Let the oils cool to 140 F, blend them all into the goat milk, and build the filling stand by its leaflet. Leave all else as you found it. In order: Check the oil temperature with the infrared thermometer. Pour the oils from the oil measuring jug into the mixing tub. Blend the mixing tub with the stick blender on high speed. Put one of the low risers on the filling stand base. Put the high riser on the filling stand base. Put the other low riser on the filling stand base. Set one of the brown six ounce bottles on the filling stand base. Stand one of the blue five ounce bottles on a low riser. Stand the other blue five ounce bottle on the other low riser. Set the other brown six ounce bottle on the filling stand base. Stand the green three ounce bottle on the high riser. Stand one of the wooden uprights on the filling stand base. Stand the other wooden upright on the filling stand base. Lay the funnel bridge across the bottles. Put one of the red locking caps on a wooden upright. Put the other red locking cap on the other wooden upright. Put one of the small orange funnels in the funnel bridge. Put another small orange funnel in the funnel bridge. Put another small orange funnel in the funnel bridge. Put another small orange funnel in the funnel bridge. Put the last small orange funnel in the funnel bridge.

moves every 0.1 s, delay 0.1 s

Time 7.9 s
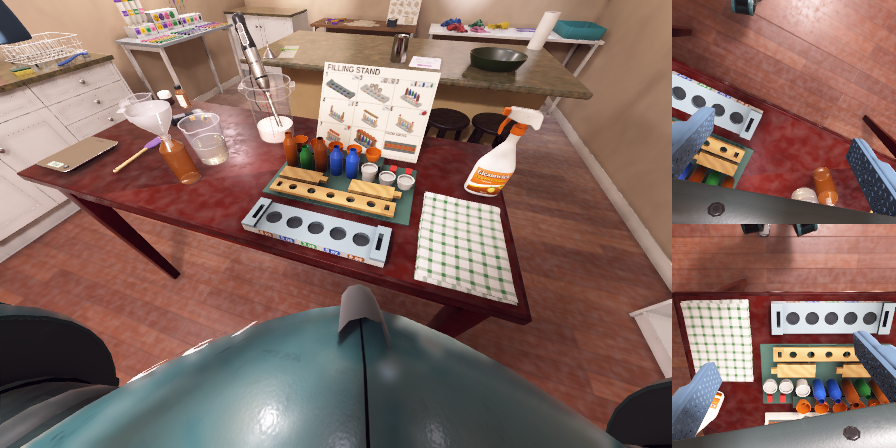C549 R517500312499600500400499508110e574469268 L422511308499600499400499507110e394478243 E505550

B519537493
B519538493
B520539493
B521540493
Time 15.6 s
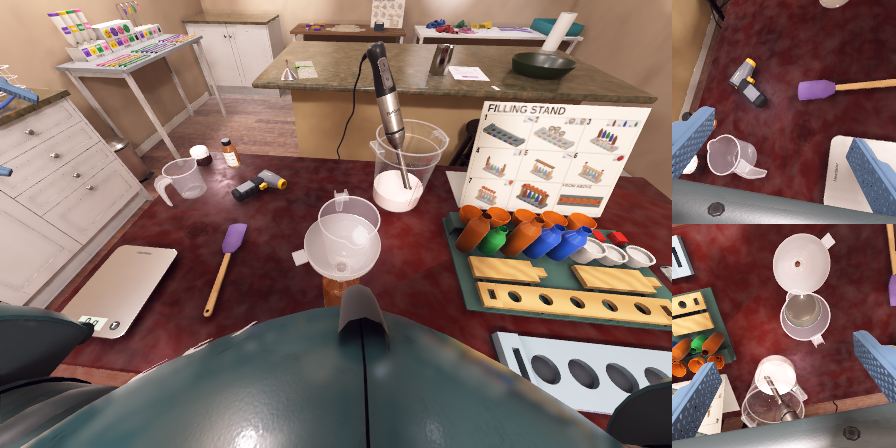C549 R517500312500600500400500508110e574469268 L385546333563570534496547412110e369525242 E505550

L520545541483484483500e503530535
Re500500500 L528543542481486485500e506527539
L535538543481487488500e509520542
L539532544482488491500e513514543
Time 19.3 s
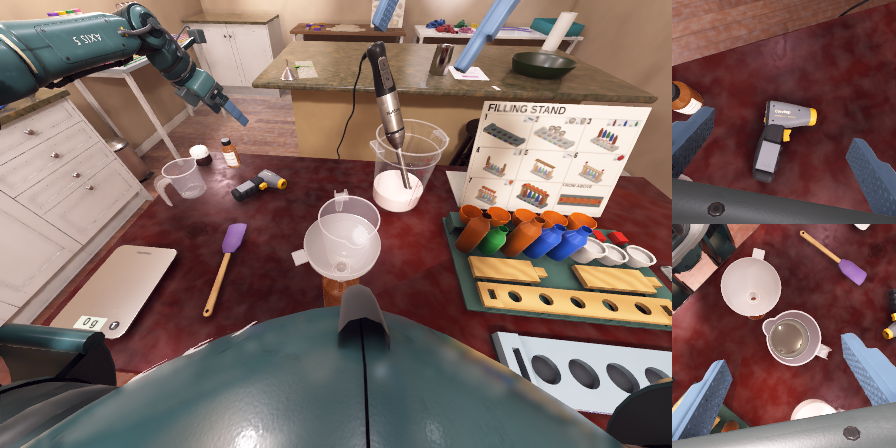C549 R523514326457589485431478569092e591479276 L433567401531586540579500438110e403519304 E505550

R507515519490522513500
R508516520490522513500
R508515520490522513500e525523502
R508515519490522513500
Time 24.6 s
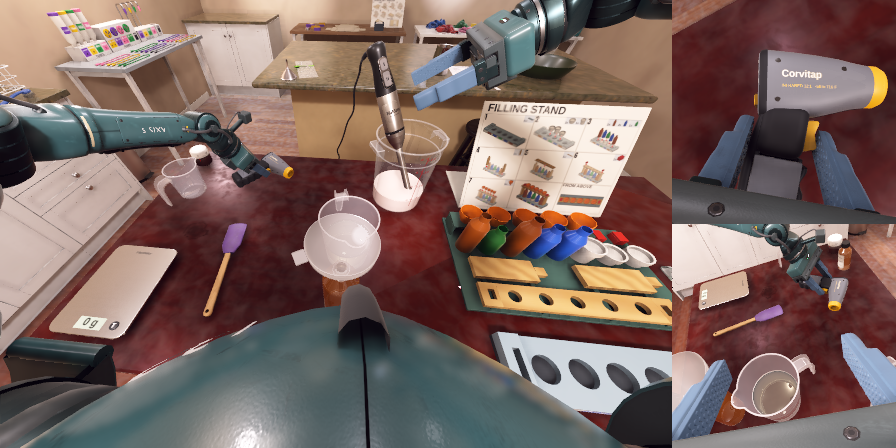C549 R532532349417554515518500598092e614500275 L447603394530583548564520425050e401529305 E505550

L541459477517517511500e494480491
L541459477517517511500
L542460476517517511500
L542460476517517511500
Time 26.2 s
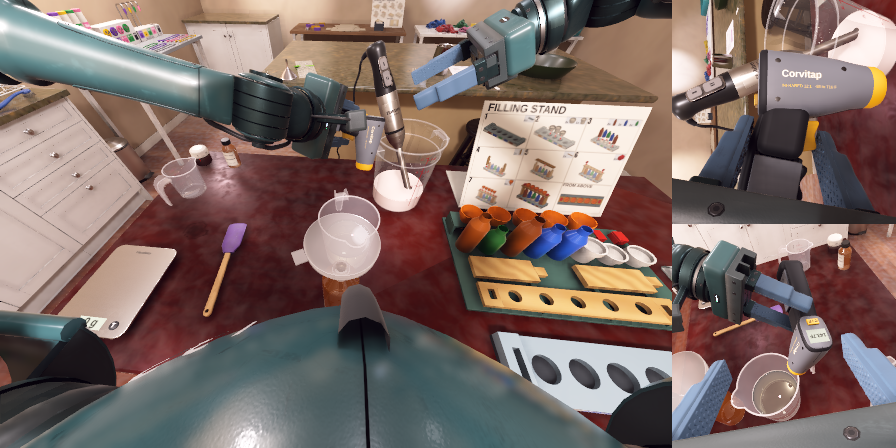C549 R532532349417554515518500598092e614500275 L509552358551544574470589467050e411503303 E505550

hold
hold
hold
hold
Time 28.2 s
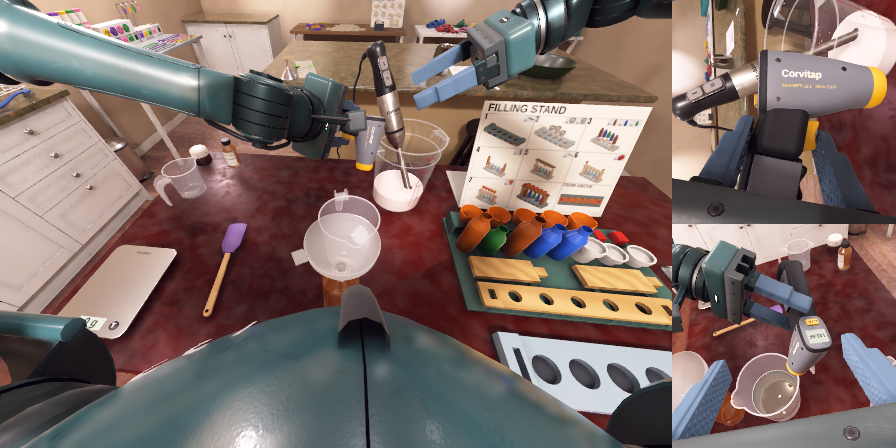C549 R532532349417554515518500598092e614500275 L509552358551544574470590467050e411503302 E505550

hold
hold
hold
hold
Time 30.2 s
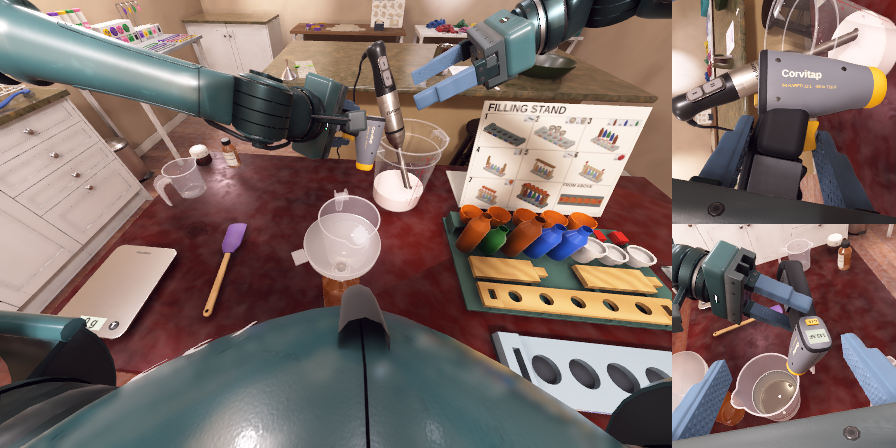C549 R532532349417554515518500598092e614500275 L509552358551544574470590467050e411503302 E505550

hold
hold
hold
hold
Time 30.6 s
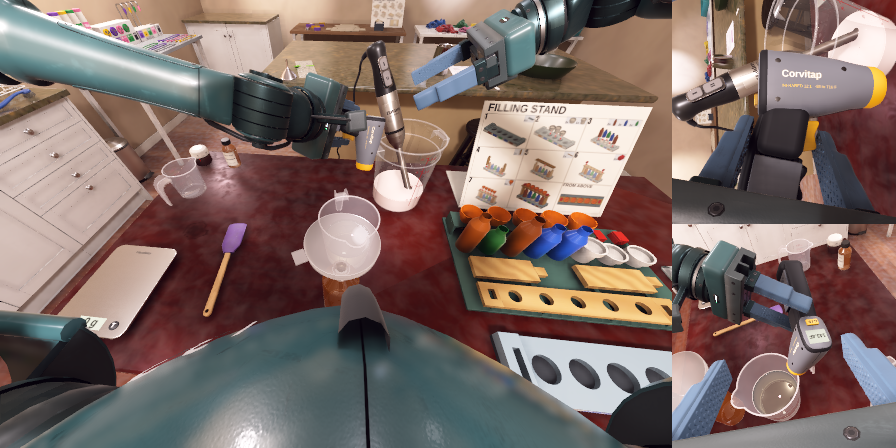C549 R532532349417554515518500598092e614500275 L509552358551544574470590467050e411503302 E505550

hold
hold
hold
hold
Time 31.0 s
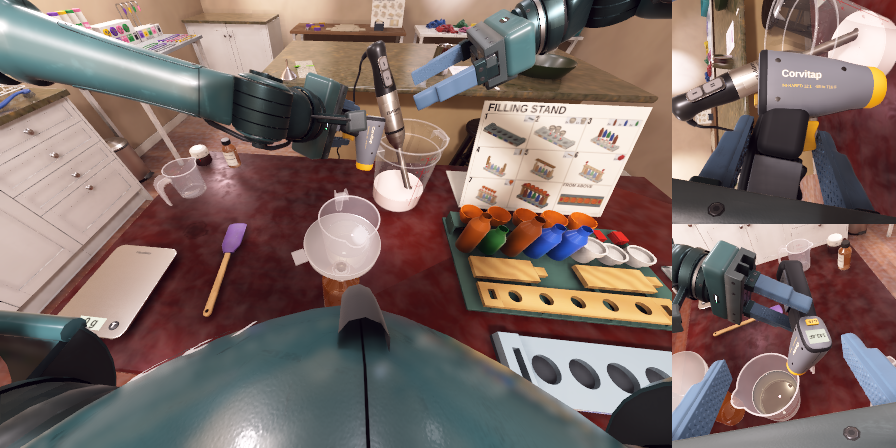C549 R532532349417554515518500598092e614500275 L509552358551544574470590467050e411503302 E505550

hold
hold
hold
hold
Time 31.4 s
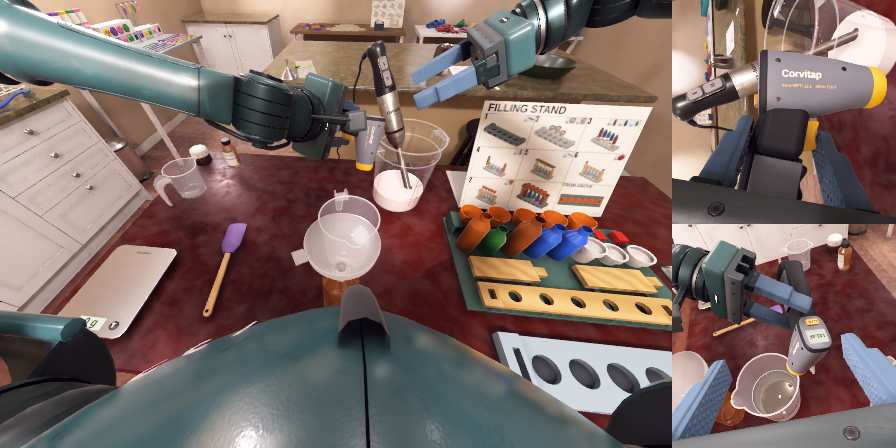C549 R532532349417554515518500598092e614500275 L509552358551544574470590467050e411503302 E505550

hold
hold
hold
hold
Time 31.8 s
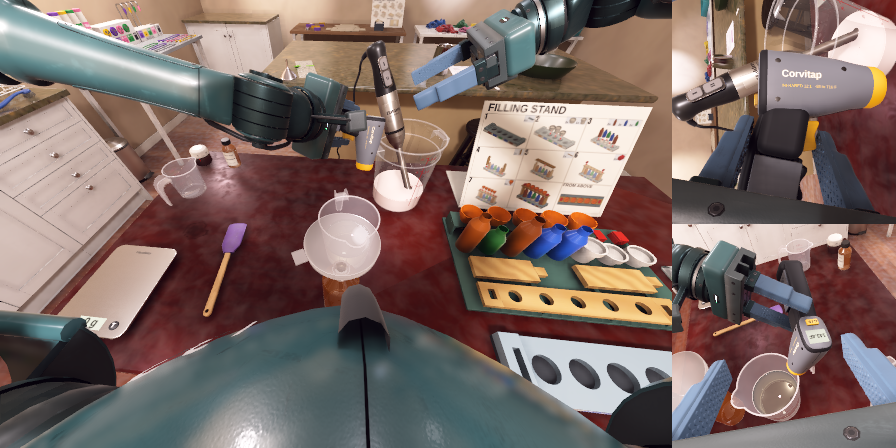C549 R532532349417554515518500598092e614500275 L509552358551544574470590467050e411503302 E505550

hold
hold
hold
hold
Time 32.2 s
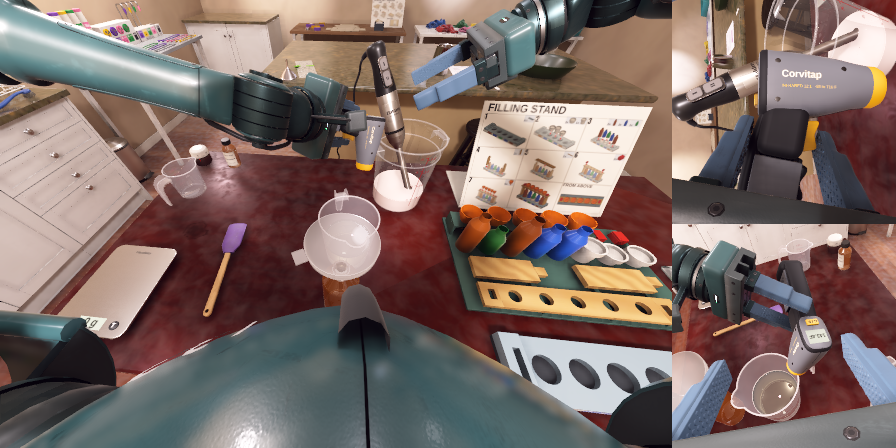C549 R532532349417554515518500598092e614500275 L509552358551544574470590467050e411503302 E505550

hold
hold
hold
hold
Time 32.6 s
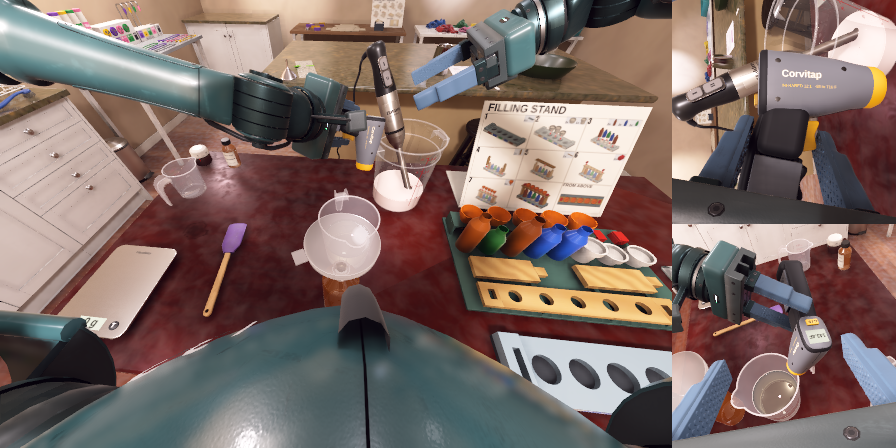C549 R532532349417554515518500598092e614500275 L509552358551544574470590467050e411503302 E505550

hold
hold
hold
hold
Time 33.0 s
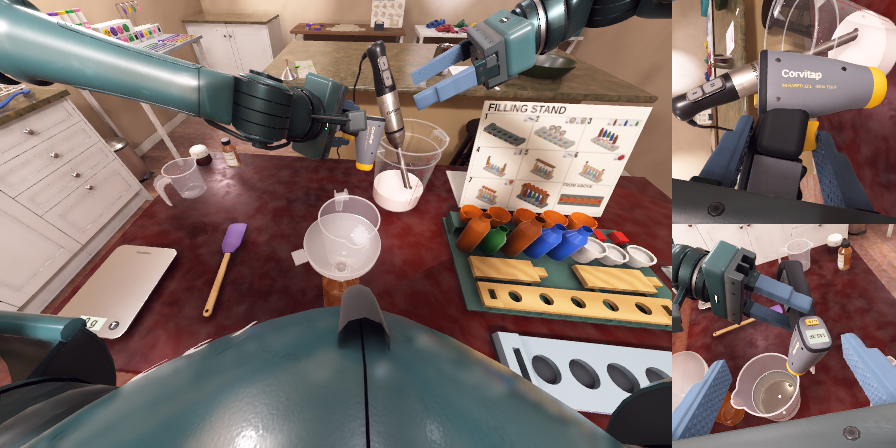C549 R532532349417554515518500598092e614500275 L509552358551544574470590467050e411503302 E505550

hold
hold
hold
hold
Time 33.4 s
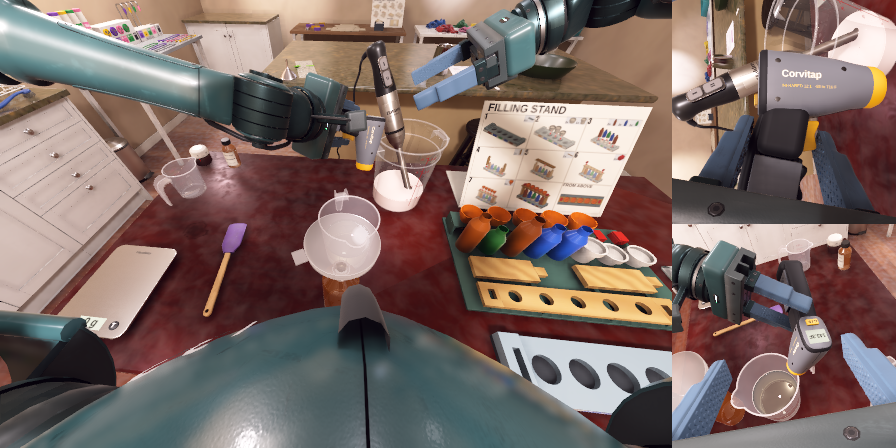C549 R532532349417554515518500598092e614500275 L509552358551544574470590467050e411503302 E505550

hold
hold
hold
hold
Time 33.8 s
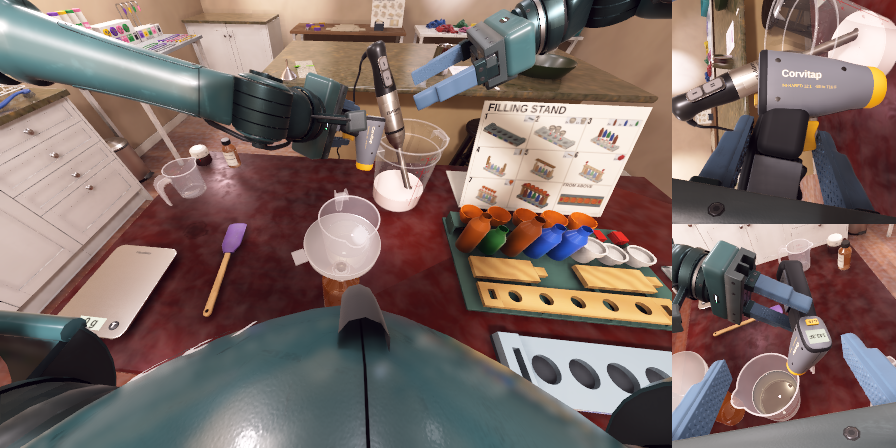C549 R532532349417554515518500598092e614500275 L509552358551544574470590467050e411503302 E505550

hold
hold
hold
hold
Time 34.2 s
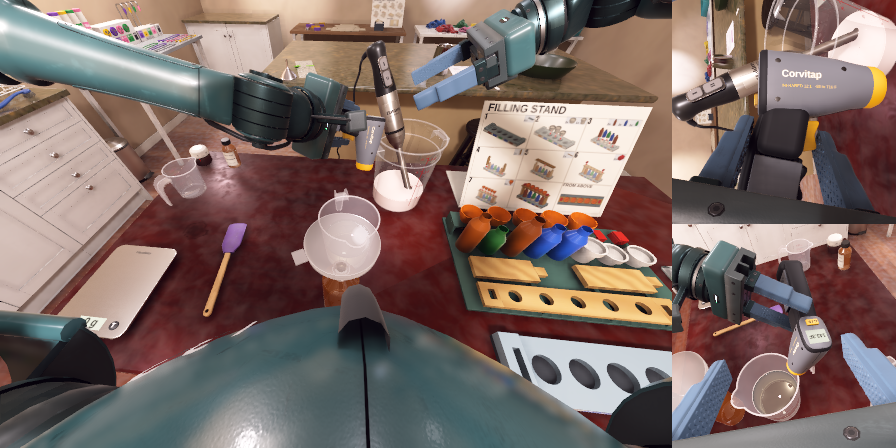C549 R532532349417554515518500598092e614500275 L509552358551544574470590467050e411503302 E505550

hold
hold
hold
hold
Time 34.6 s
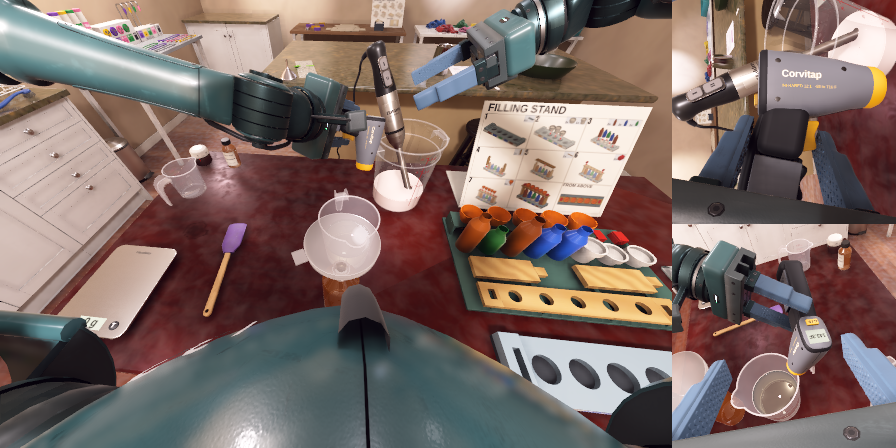C549 R532532349417554515518500598092e614500275 L509552358551544574470590467050e411503302 E505550

hold
hold
hold
hold
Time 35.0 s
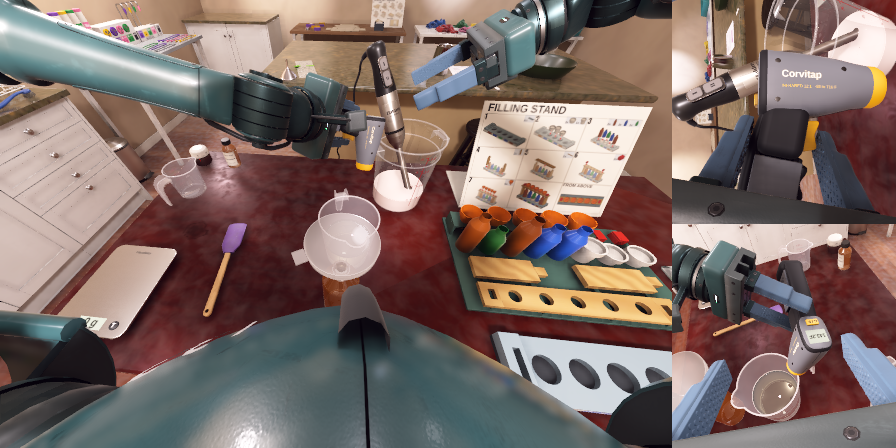C549 R532532349417554515518500598092e614500275 L509552358551544574470590467050e411503302 E505550

hold
hold
hold
hold
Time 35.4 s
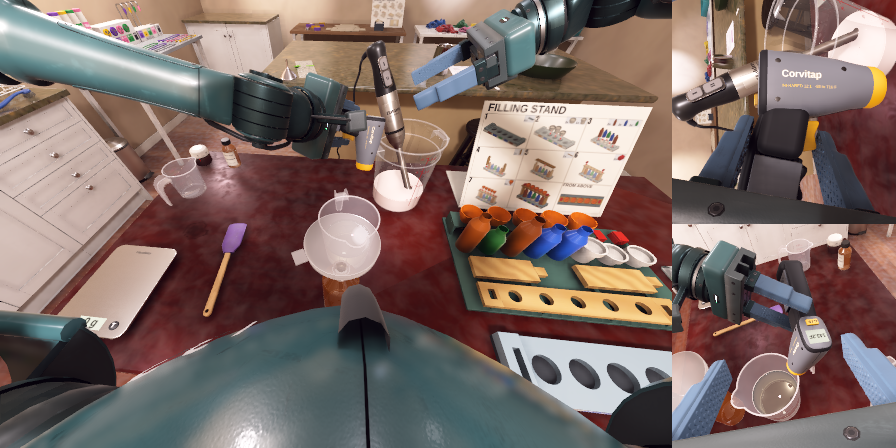C549 R532532349417554515518500598092e614500275 L509552358551544574470590467050e411503302 E505550

hold
hold
hold
hold
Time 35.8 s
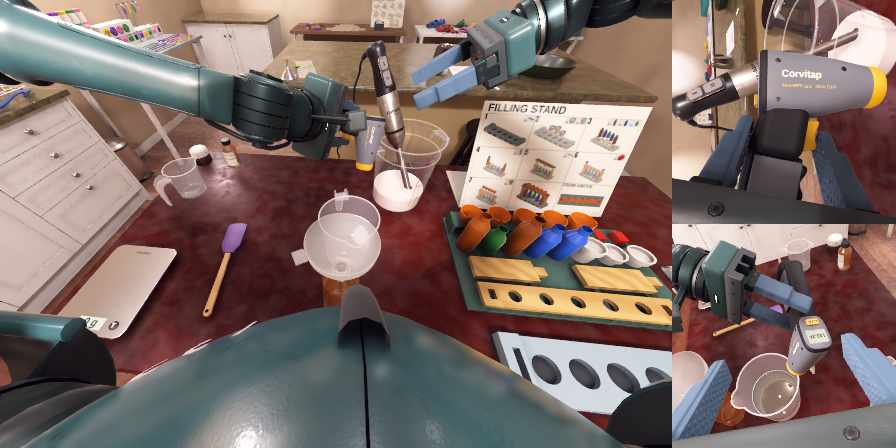C549 R532532349417554515518500598092e614500275 L509552358551544574470590467050e411503302 E505550

hold
hold
hold
hold
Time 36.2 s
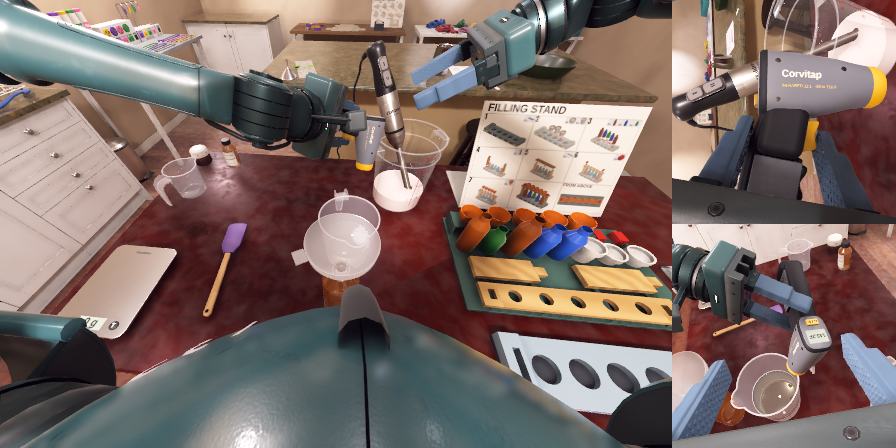C549 R532532349417554515518500598092e614500275 L509552358551544574470590467050e411503302 E505550

hold
hold
hold
hold
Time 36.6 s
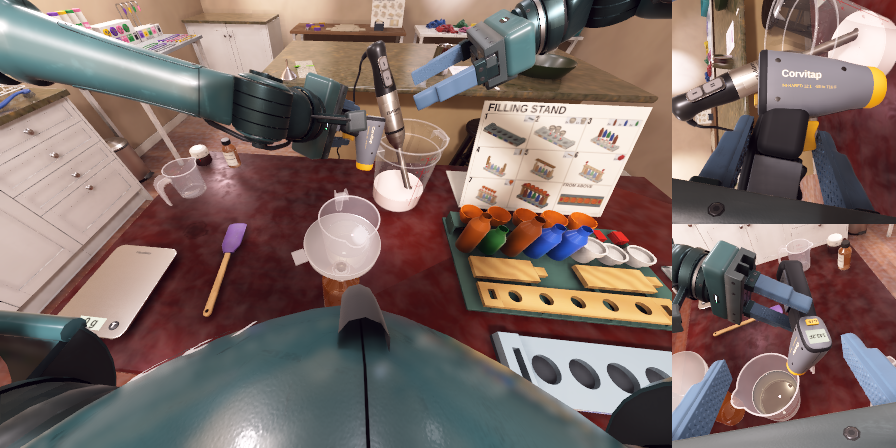C549 R532532349417554515518500598092e614500275 L509552358551544574470590467050e411503302 E505550

hold
hold
hold
hold
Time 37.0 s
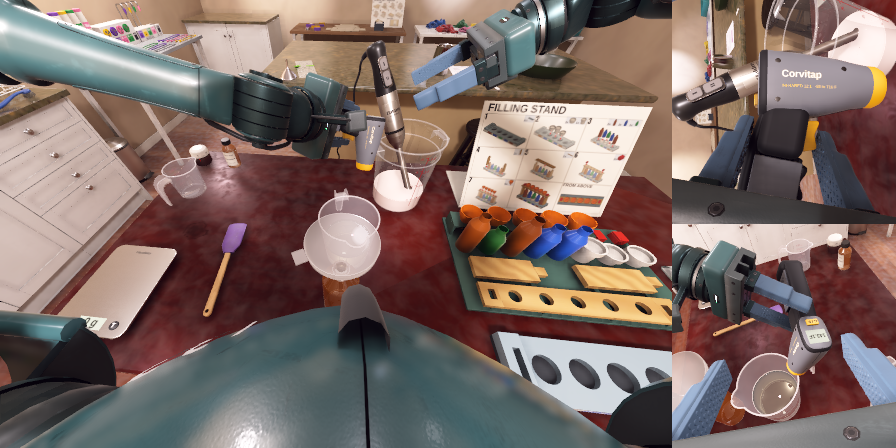C549 R532532349417554515518500598092e614500275 L509552358551544574470590467050e411503302 E505550

hold
hold
hold
hold
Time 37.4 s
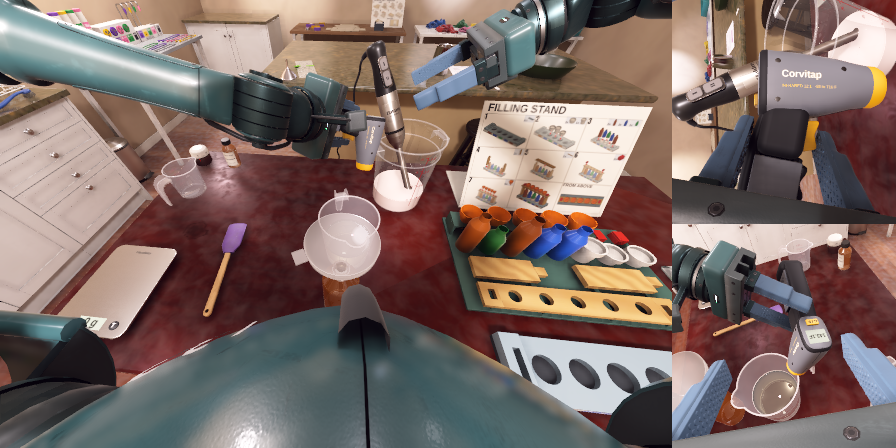C549 R532532349417554515518500598092e614500275 L509552358551544574470590467050e411503302 E505550

hold
hold
hold
hold
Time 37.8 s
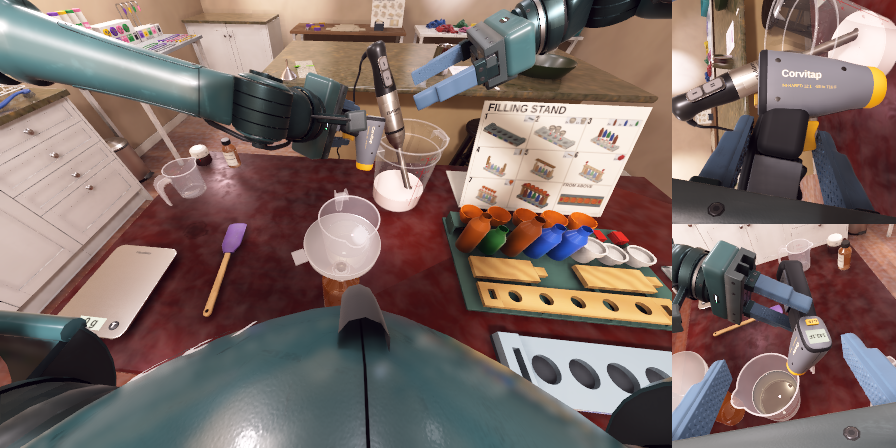C549 R532532349417554515518500598092e614500275 L509552358551544574470590467050e411503302 E505550

hold
hold
hold
hold
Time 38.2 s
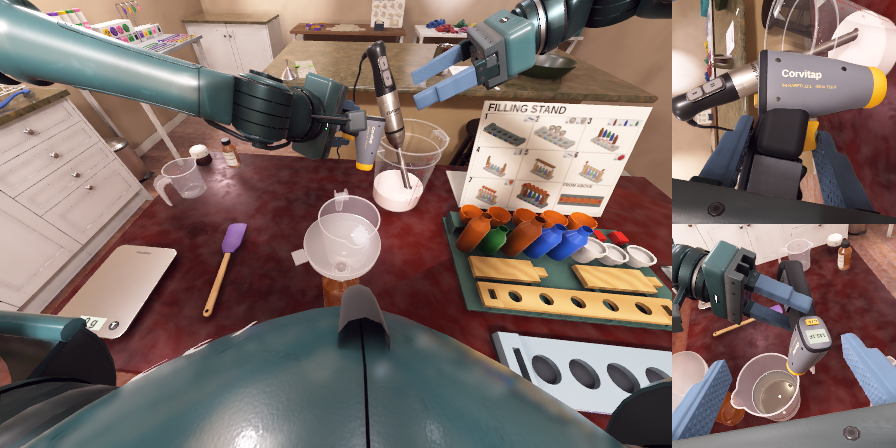C549 R532532349417554515518500598092e614500275 L509552358551544574470590467050e411503302 E505550

hold
hold
hold
hold
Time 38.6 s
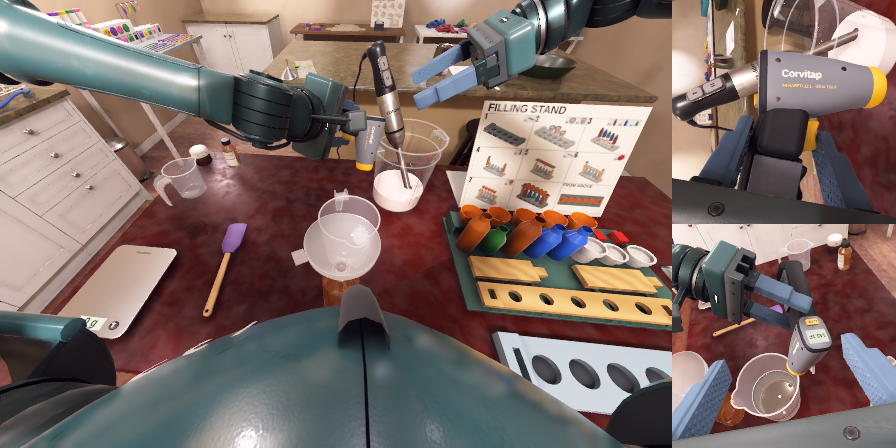C549 R532532349417554515518500598092e614500275 L509552358551544574470590467050e411503302 E505550

hold
hold
hold
hold
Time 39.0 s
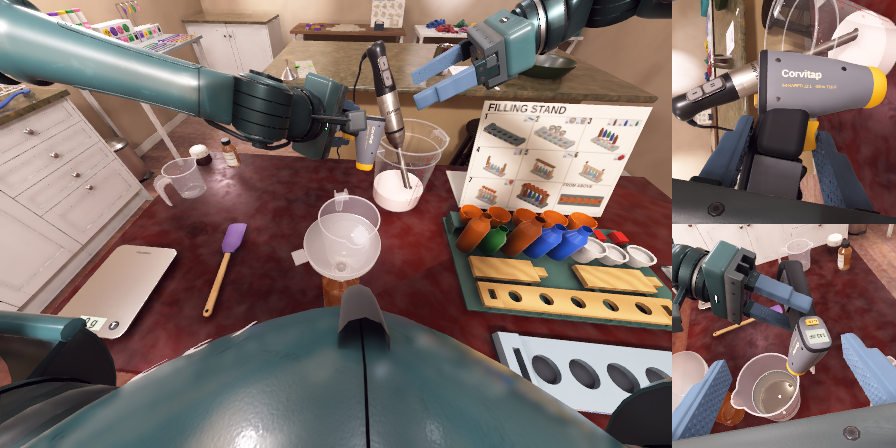C549 R532532349417554515518500598092e614500275 L509552358551544574470590467050e411503302 E505550

hold
hold
hold
hold
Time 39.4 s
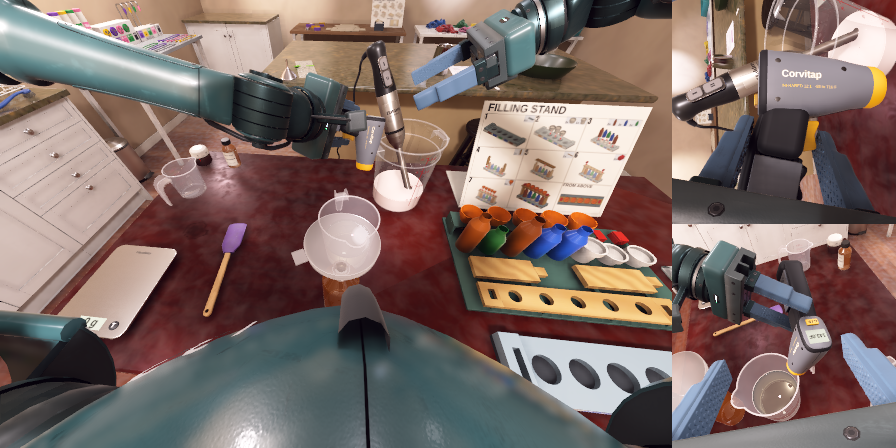C549 R532532349417554515518500598092e614500275 L509552358551544574470590467050e411503302 E505550

hold
hold
hold
hold
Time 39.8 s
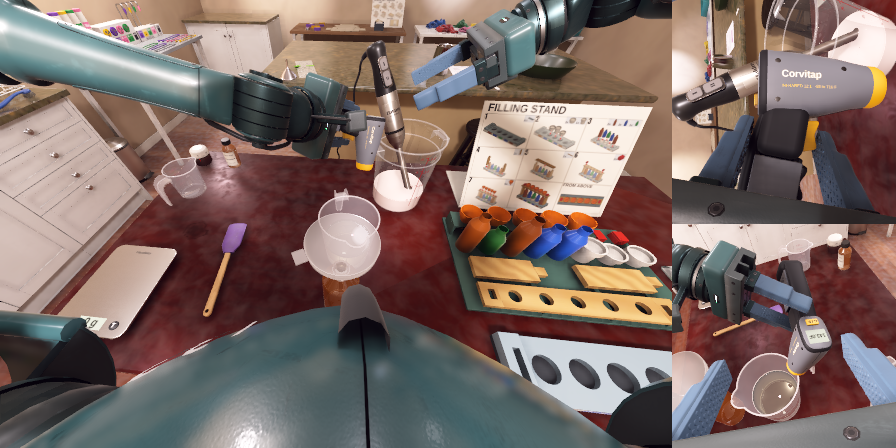C549 R532532349417554515518500598092e614500275 L509552358551544574470590467050e411503302 E505550

hold
hold
hold
hold
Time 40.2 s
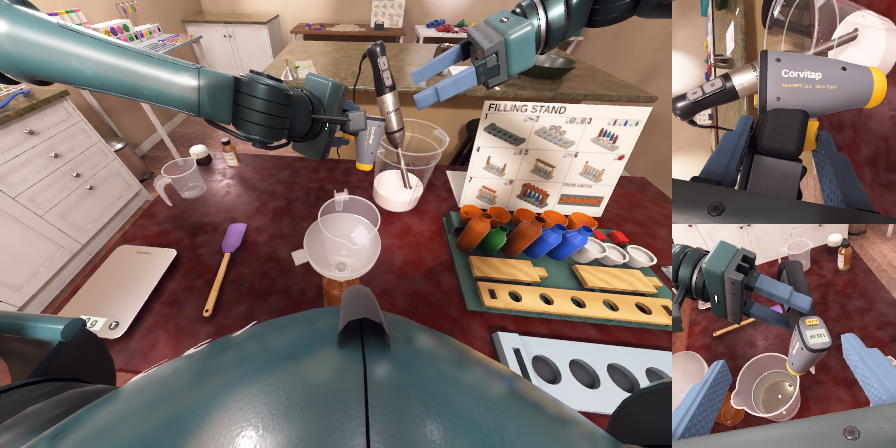C549 R532532349417554515518500598092e614500275 L509552358551544574470590467050e411503302 E505550

hold
hold
hold
hold
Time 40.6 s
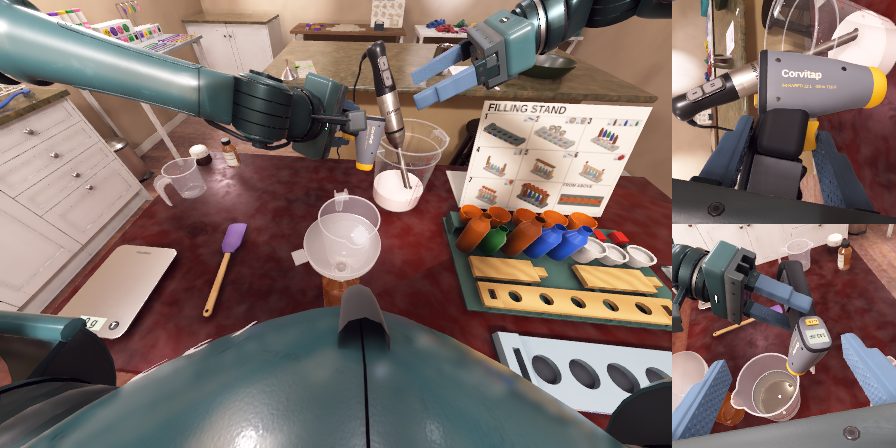C549 R532532349417554515518500598092e614500275 L509552358551544574470590467050e411503302 E505550

hold
hold
hold
hold
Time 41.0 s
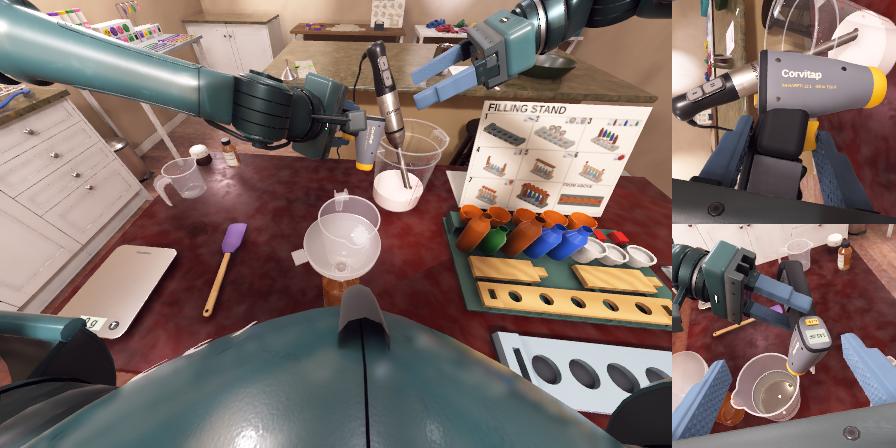C549 R532532349417554515518500598092e614500275 L509552358551544574470590467050e411503302 E505550

hold
hold
hold
hold
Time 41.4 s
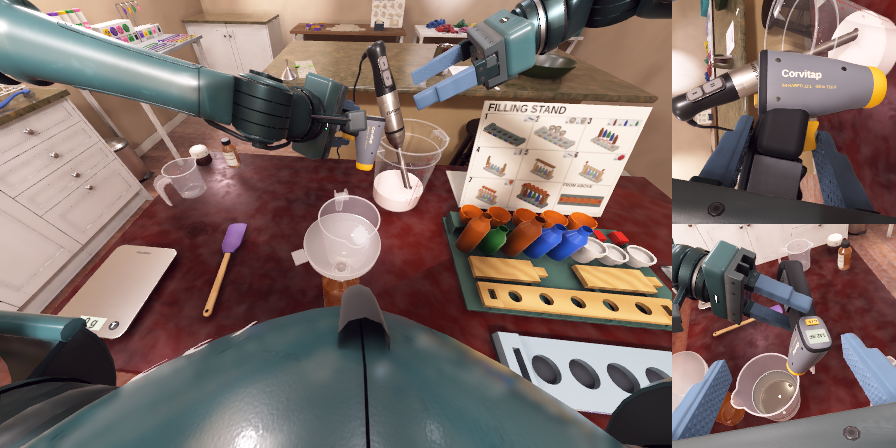C549 R532532349417554515518500598092e614500275 L509552358551544574470590467050e411503302 E505550

hold
hold
hold
hold
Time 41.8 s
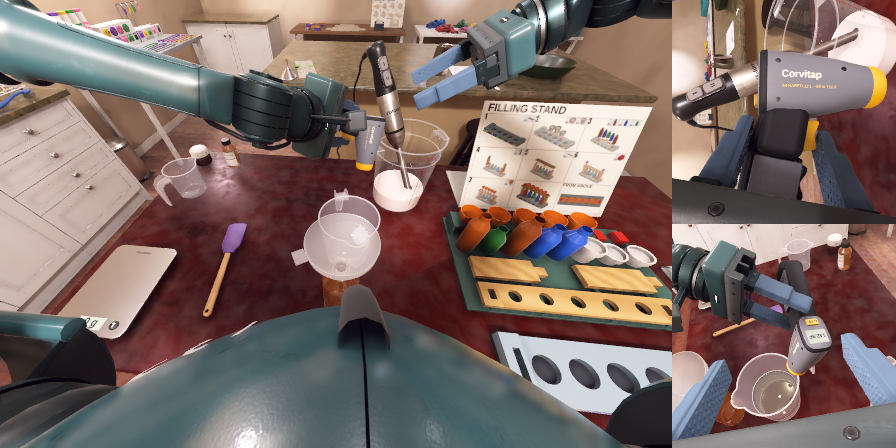C549 R532532349417554515518500598092e614500275 L509552358551544574470590467050e411503302 E505550

hold
hold
hold
hold
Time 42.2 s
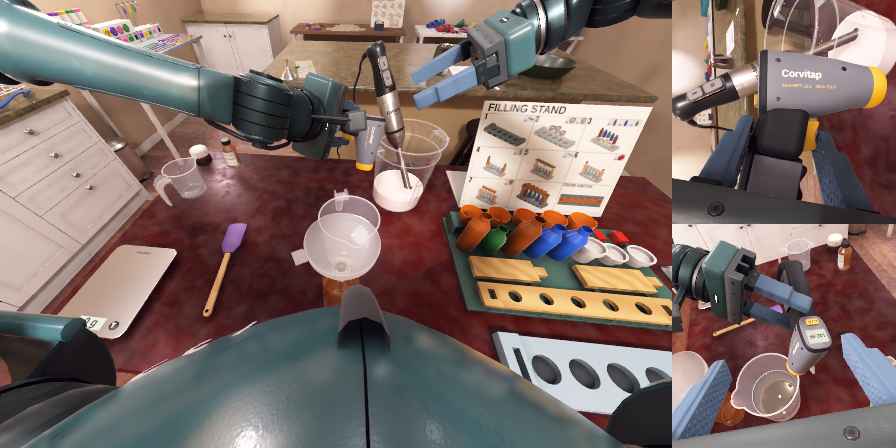C549 R532532349417554515518500598092e614500275 L509552358551544574470590467050e411503302 E505550

hold
hold
hold
hold
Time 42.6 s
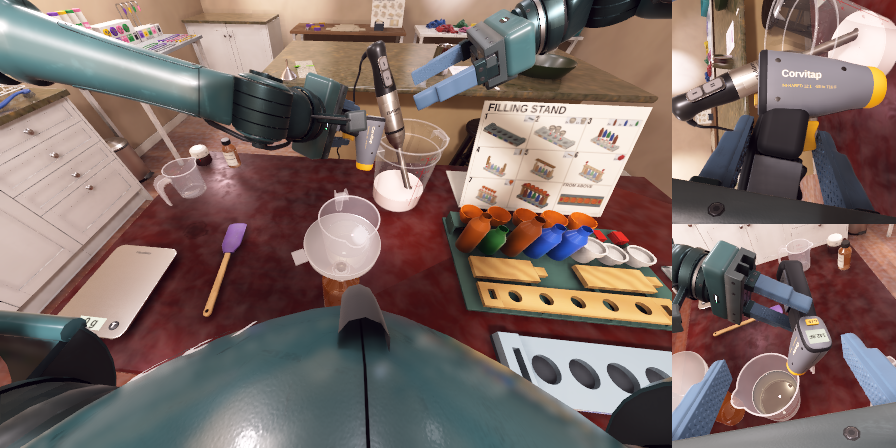C549 R532532349417554515518500598092e614500275 L509552358551544574470590467050e411503302 E505550

hold
hold
hold
hold
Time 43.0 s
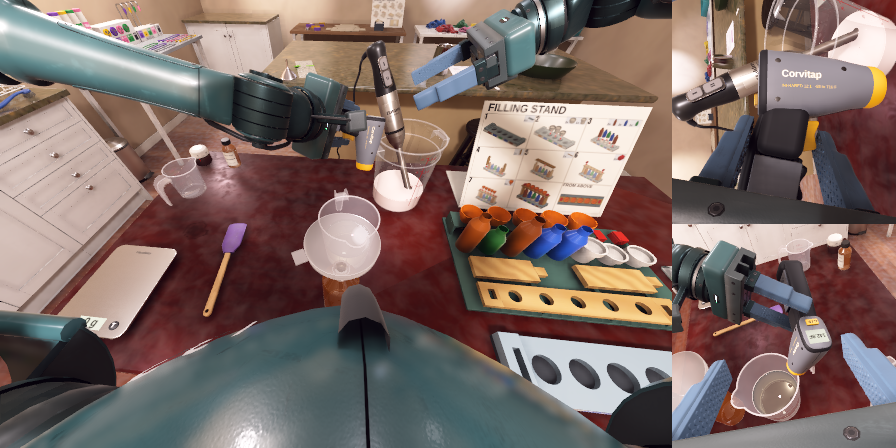C549 R532532349417554515518500598092e614500275 L509552358551544574470590467050e411503302 E505550

hold
hold
hold
hold
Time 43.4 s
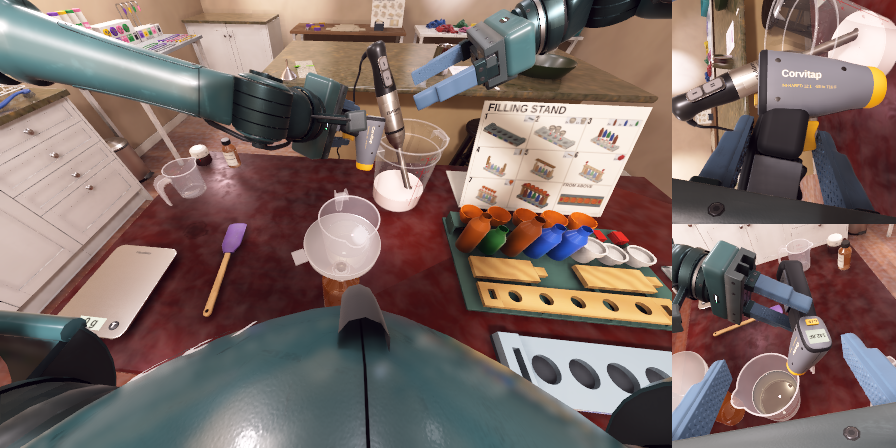C549 R532532349417554515518500598092e614500275 L509552358551544574470590467050e411503302 E505550

hold
hold
hold
hold
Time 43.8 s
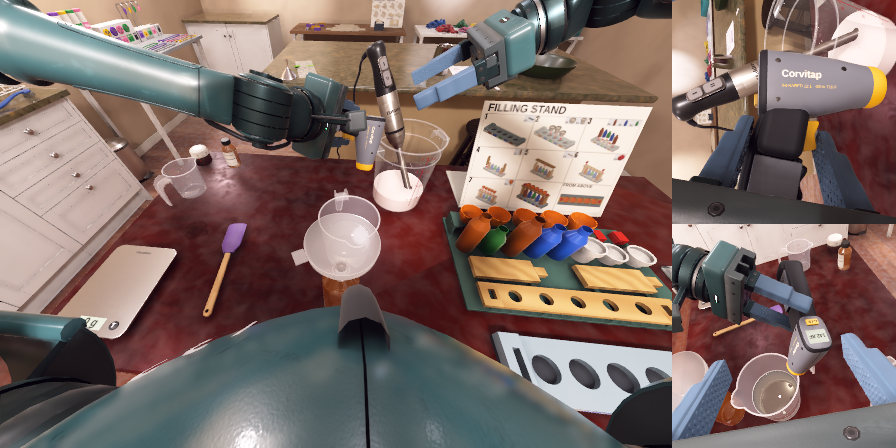C549 R532532349417554515518500598092e614500275 L509552358551544574470590467050e411503302 E505550

hold
hold
hold
hold
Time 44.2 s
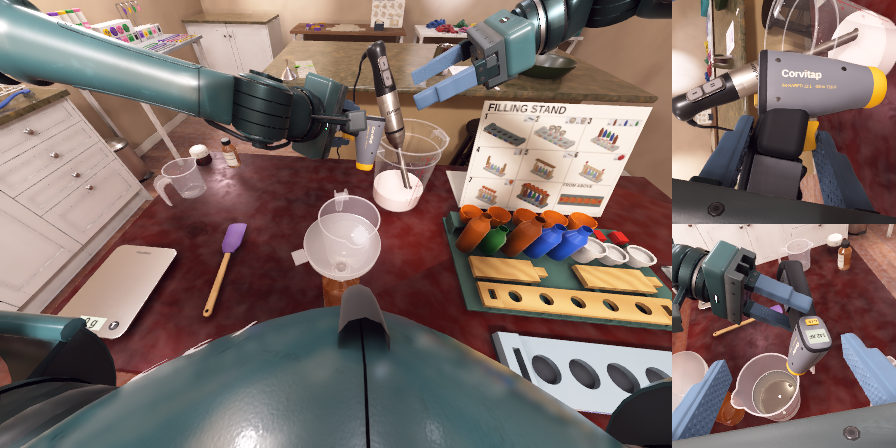C549 R532532349417554515518500598092e614500275 L509552358551544574470590467050e411503302 E505550

hold
hold
hold
hold
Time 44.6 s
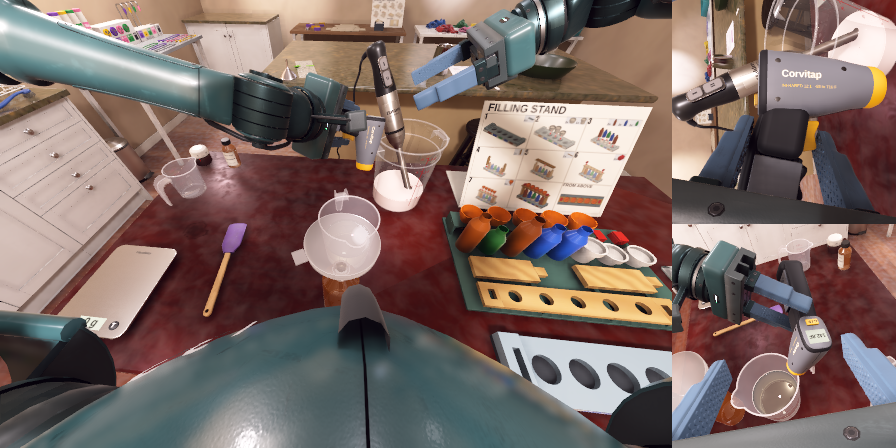C549 R532532349417554515518500598092e614500275 L509552358551544574470590467050e411503302 E505550

hold
hold
hold
hold
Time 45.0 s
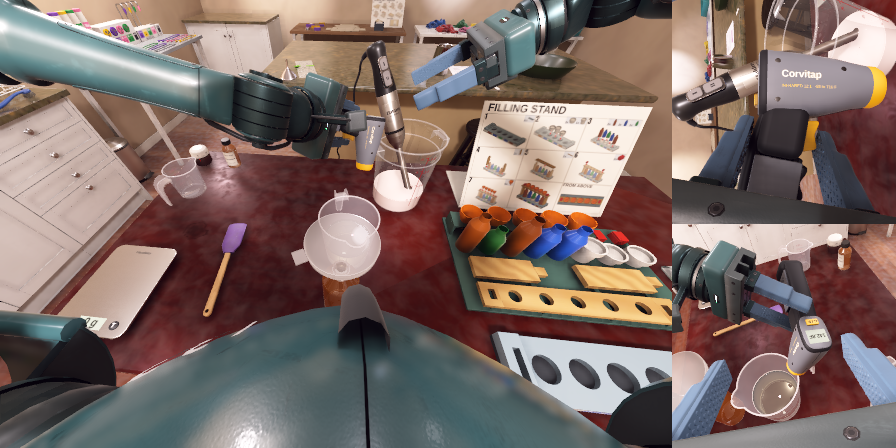C549 R532532349417554515518500598092e614500275 L509552358551544574470590467050e411503302 E505550

hold
hold
hold
hold
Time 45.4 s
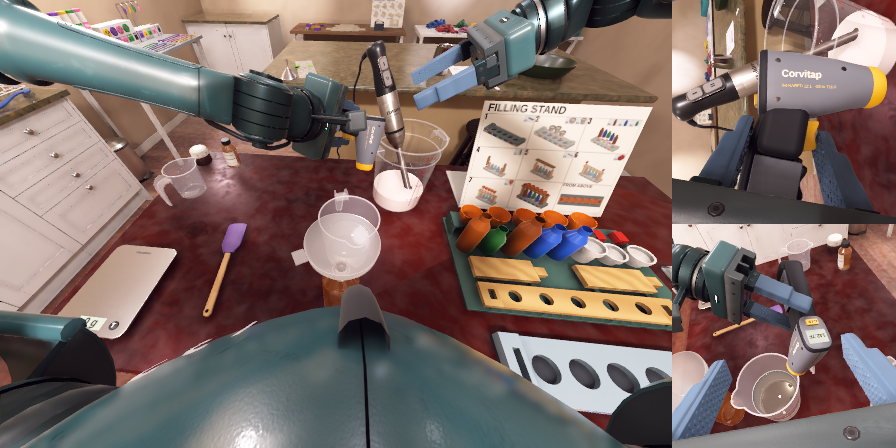C549 R532532349417554515518500598092e614500275 L509552358551544574470590467050e411503302 E505550

hold
hold
hold
hold
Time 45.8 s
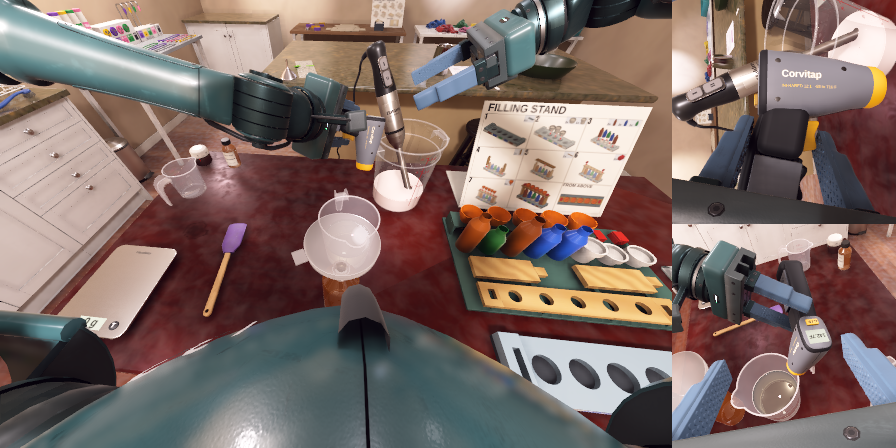C549 R532532349417554515518500598092e614500275 L509552358551544574470590467050e411503302 E505550

hold
hold
hold
hold
